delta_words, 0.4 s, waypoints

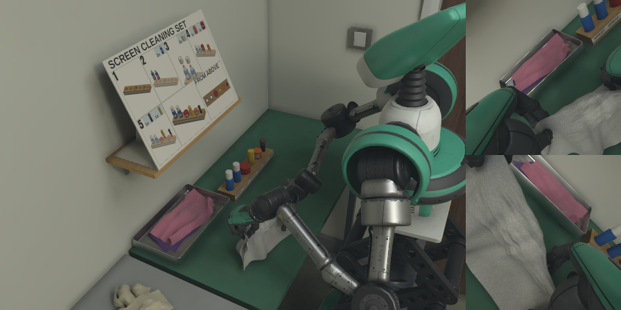R 73 1011 1038, 1 100 0, -93 0 38, 59, tips 15 11 125, 24 85 126, 6 84 125, -10 40 65, -21 39 59. L -9 921 910, 1 100 0, 79 0 -62, 0, tips 17 -45 122, 23 -57 125, 6 -54 124, -10 -43 56, -22 -42 51. Base. Camera 1029, -3 57 82, 100 5 0

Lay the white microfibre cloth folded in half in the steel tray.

R left 1 down 1 near 2 tipnear 1 open 2t500501500i500500500m500500500r500501501l501499501 L up 1 near 1 tipaway 0t500488495i499510496m500506497r500500500l500500500 B500500500
